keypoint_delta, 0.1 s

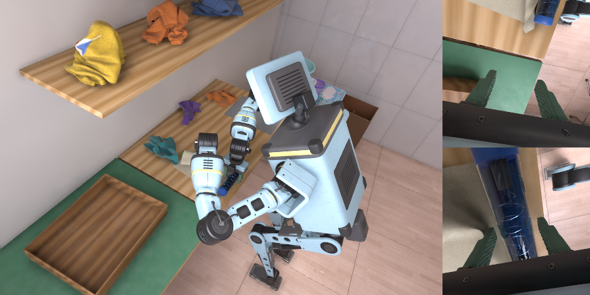R 171 1122 954, 0 100 0, 86 0 -51, 65. L 29 967 802, 0 100 -1, 86 -1 -51, 61. Base. Camera 1149, 7 69 72, 99 -10 0

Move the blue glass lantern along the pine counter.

R500500500505500497495500503 B500500500
